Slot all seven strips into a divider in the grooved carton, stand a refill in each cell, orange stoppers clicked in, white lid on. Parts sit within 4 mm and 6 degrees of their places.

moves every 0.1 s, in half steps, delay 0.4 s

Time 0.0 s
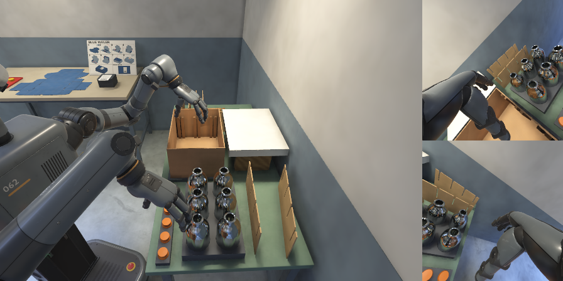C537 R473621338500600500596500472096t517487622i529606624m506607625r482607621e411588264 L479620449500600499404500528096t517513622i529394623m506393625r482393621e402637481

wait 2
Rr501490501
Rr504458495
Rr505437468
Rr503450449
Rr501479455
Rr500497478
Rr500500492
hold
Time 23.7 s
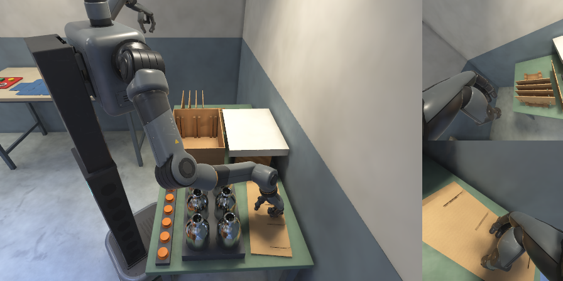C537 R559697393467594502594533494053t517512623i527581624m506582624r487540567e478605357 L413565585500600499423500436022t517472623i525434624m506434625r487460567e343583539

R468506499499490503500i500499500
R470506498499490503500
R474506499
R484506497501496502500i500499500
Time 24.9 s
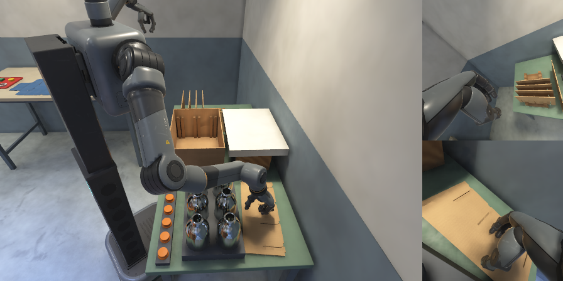C537 R550693393469595498595532505054t517511623i527581625m506582624r487540567e472600349 L414565585500600499423500436022t517472623i525434624m506434625r487460567e343583539

R535496503501500485500
R517498500
hold
R500500500499500498500
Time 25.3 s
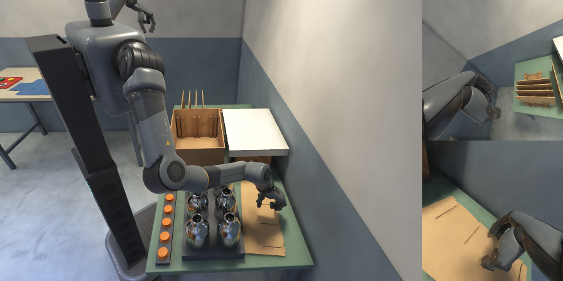C537 R563689394486599499599514506054t517511623i527582625m506582624r487540567e472602351 L414565585500600499423500436022t517472623i525434624m506434625r487460567e343583539

hold
hold
hold
Rt500497501i500503501m500496499
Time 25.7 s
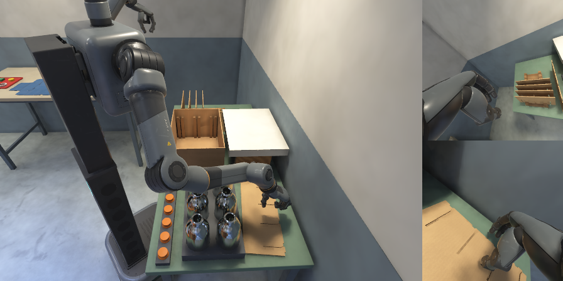C537 R566689394491600499599509506054t517511623i527582625m506582624r487540567e473604353 L413565585500600499423500436022t517472623i525434624m506434625r487460567e343583539

Rt500490501i501511501m500483490
Rt500482500i501515501m500469473
Rt500481498i502518498m500469462
Rt500486497m500482464
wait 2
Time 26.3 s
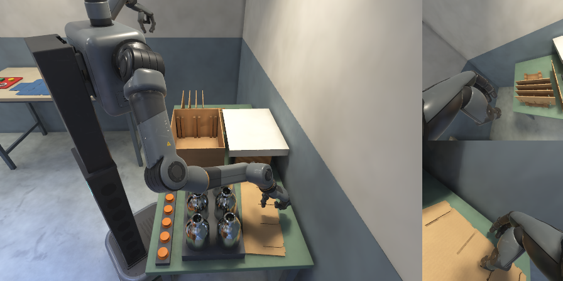C537 R566689394492600499599508506057t517507624i527587626m506575621r487540567e472604353 L414565585500600499423500436022t517472623i525434624m506434625r487460567e343583539

Rm500499497
hold
Rm500500499
Rt500507502i500501500
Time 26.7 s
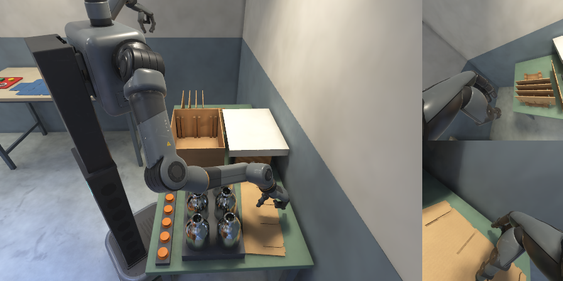C537 R566689394492600499599508506069t517488622i529602625m506544578r487540567e472604353 L414565585500600499423500436022t517472623i525434624m506434625r487460567e343583539

R504506499t500514502i499494500
R509514497t500517499i499489500
R513520495t500513495i499489498
R515522495t500511488i499490492
R514520497t500511486i499488485
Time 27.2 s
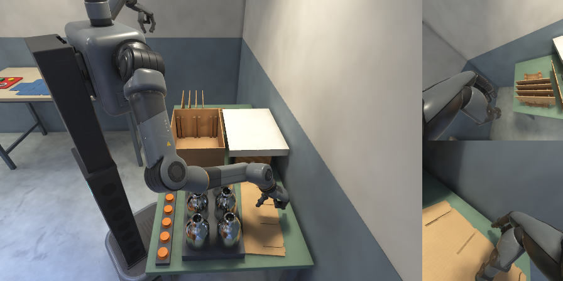C537 R566689394492600499599508506068t517488622i529602625m506544575r487540567e472604353 L414565585500600499423500436022t517472623i525434624m506434625r487460567e343583539

R512518498t500511490i499489487
R508512497t500511495i499490492
Rt500504499i500501500
Rt501506499i500493498m500500499r500500498
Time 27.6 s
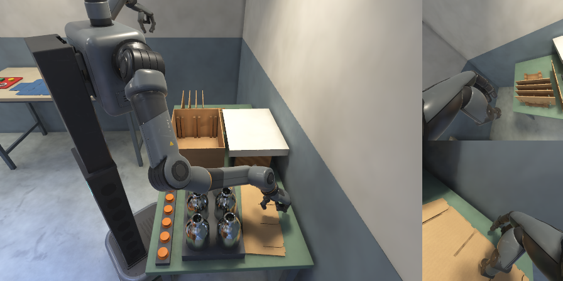C537 R569693393491600499599509505041t517508618i527587622m506544575r487540567e474605356 L414565585500600499423500436022t517472623i525434624m506434625r487460567e343583539

Rt501502500i500495499m500500501r500500499
Rt500502500
Rt500499500m500500501r500500501
Rt500504498i499493498m500500498r500500499
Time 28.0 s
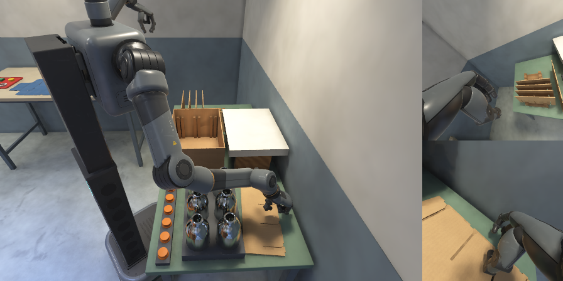C537 R571695393492600499599508506022t517521608i527575610m506544575r487540567e476606358 L414565585500600499423500436022t517472623i525434624m506434625r487460567e343583539

Rt500499500i500499500m500500499r500500501
Rt500501500i500498500r500501500
Rt500499501i500503501m500500501r500500501
hold
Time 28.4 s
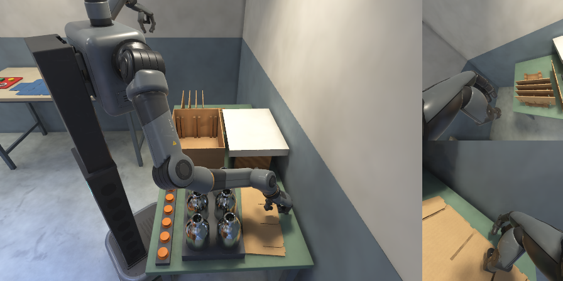C537 R571695393492600499599508506018t517523608i526570609m506544575r487540566e476606358 L414565585500600499423500436022t517472623i525434624m506434625r487460567e343583539

hold
Re496506506
Re480524522
R500500500e469538538
Re468542547
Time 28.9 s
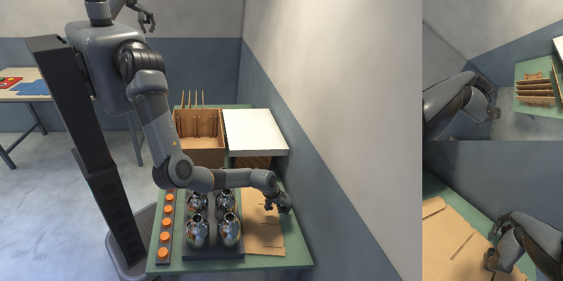C537 R571695393492600499599508505016t517524608i526569609m506544575r487540567e476606358 L414565585500600499423500436022t517472623i525434624m506434625r487460567e343583539

Re470540553
Re474538558
R499502498e477534561
Re481528562
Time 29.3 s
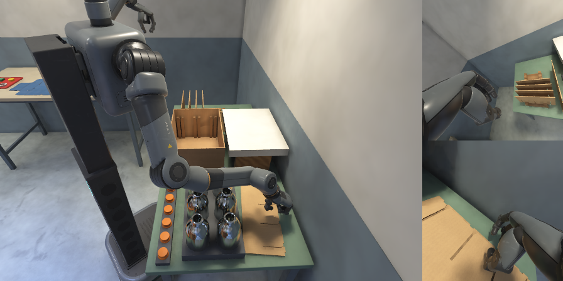C537 R571695393492600500599508506016t517524608i526569609m506544575r487540567e472611362 L414565585500600499423500436022t517472623i525434624m506434625r487460567e343583539

Re490516544
hold
hold
R500500500
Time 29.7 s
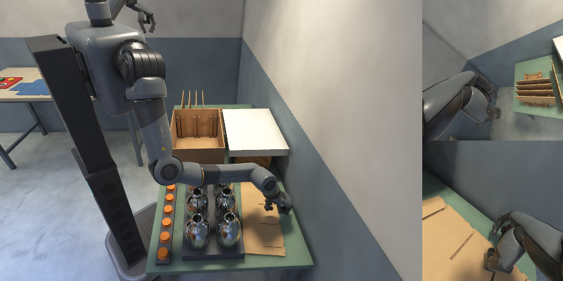C537 R571695393492600500600508506016t517524608i526569609m506544575r487540567e466619374 L414565585500600499423500436022t517472623i525434624m506434625r487460567e343583539

hold
R500502500
R500514500
R503524501
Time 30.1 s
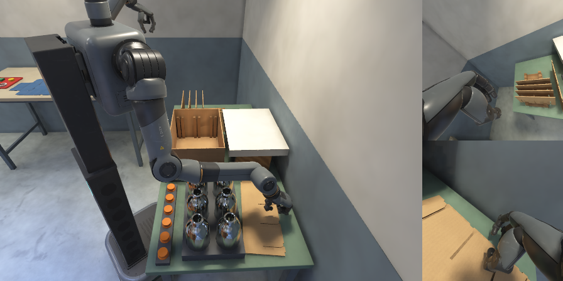C537 R571695393492600499599508506016t517524608i526569609m506544575r487540567e465621380 L414565585500600499423500436022t517472623i525434624m506434625r487460567e343583539

R503530501
R503528501
R500524500
R500516500
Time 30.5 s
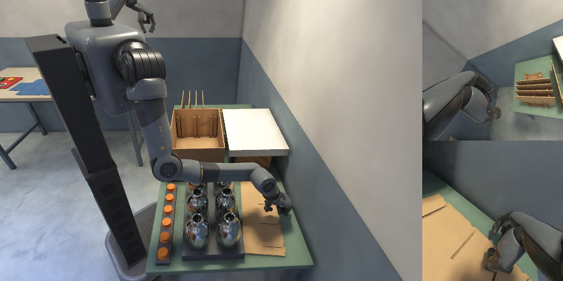C537 R571698393492600499600508506016t517524608i526569609m506544575r487540567e465621380 L413565585500600499423500436022t517472623i525434624m506434625r487460567e343583539

hold
R498502501
R490500501
R482500504
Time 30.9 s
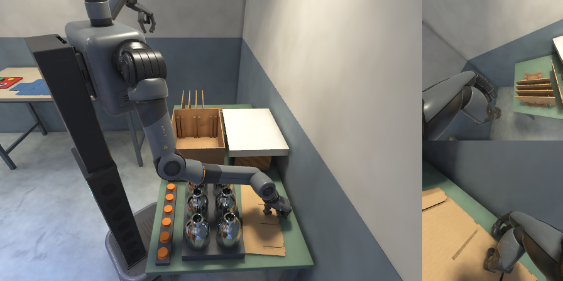C537 R571703393492600499599508506016t517524608i526569609m506544575r487540567e468621382 L414565585500600499423500436022t517472623i525434624m506434625r487460567e343583539

R479500505
R479500505
R480500505
R485500505
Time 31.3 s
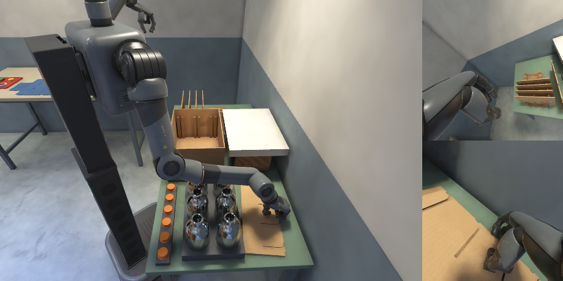C537 R570704393492600499600508506017t517524608i526569609m506544575r487540567e467621382 L414565585500600499423500436022t517472623i525434624m506434625r487460567e343583539

R490500501
R498496501
R504484501
R509470501
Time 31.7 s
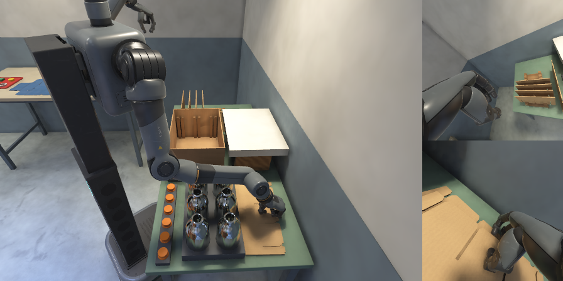C537 R566704394492600499600508506017t517524608i526569609m506544575r487540567e463622382 L413565585500600499423500436022t517472623i525434624m506434625r487460567e343583539

R506464500
R502466499
R500480500
hold
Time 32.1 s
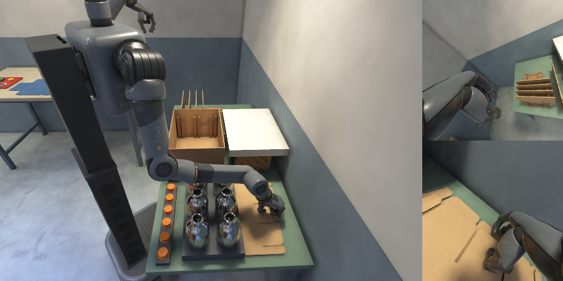C537 R566701395492600499600508506017t517524608i526569609m506544575r487540567e461622382 L414565585500600499423500436022t517472623i525434624m506434625r487460567e343583539

hold
Rm500498500
Rm500498503
Rm500502507
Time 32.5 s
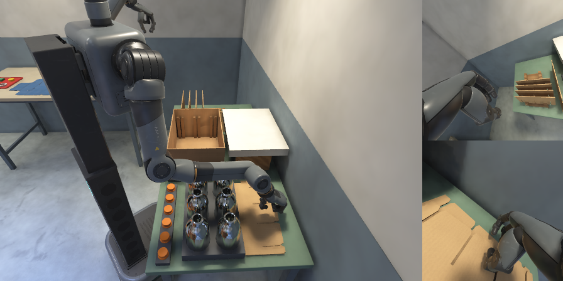C537 R566696395492600499600508506017t517524608i526569609m506544575r487540567e460622380 L413565585500600499423500436022t517472623i525434624m506434625r487460567e343583539

Rm500503507
Rm500503507
Rm500504507
Rm500504507
Rm500505507
Rm500505507
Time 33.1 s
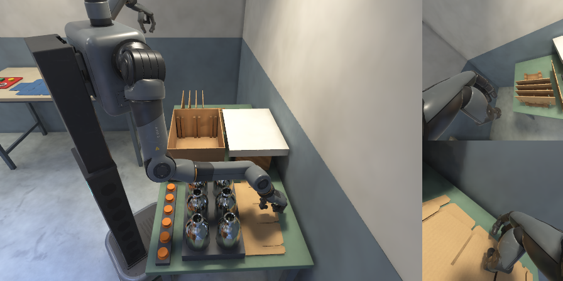C537 R566696395492600499600508506017t517524608i526569609m506544581r487540567e460622380 L413565585500600499423500436022t517472623i525434624m506434625r487460567e343583539

Rm500506507
Rm500506506
Rm500507506
Rm500507506
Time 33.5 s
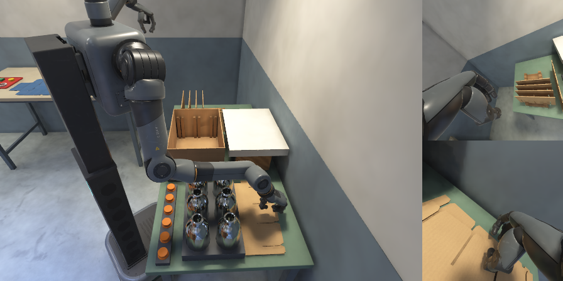C537 R566696395492600499600508506019t517524608i526569609m506549590r487540567e460622380 L414565585500600499423500436022t517472623i525434624m506434625r487460567e343583539

Rm500494501
Rm500496502
Rm500508505
Rm500508506
